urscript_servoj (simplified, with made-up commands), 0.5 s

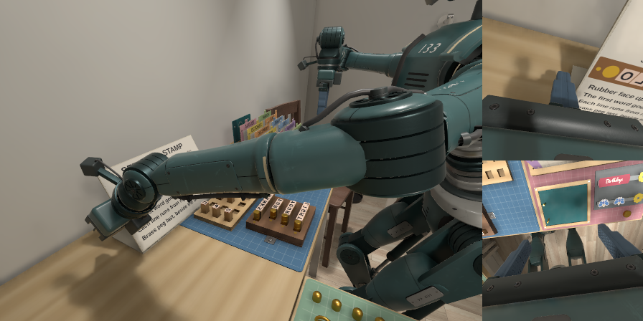R joints 95 40 -77 126 102 -101 88, 331 -118 232, 0 0 -100, 0 -100 0, 110. L joints 77 56 -95 58 -83 28 -6, 670 472 77, 70 -6 -71, -8 -100 0, 0. Torso joints 382. Base. Camera 281 717 387, 35 -84 -40, -92 -38 -1
right: servoj([1.6499, 0.6899, -1.3411, 2.1966, 1.7842, -1.7603, 1.5339])
right: rq_move(0)
left: servoj([1.3516, 0.9733, -1.6620, 1.0055, -1.4434, 0.4916, -0.1103])
left: rq_move(255)
set_torso([0.382])
set_base([0.000, 0.000, 0.0000])

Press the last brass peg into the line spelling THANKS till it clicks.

left: servoj([1.3871, 0.9772, -1.7212, 1.1022, -1.5833, 0.4701, 0.0826])
left: rq_move(254)
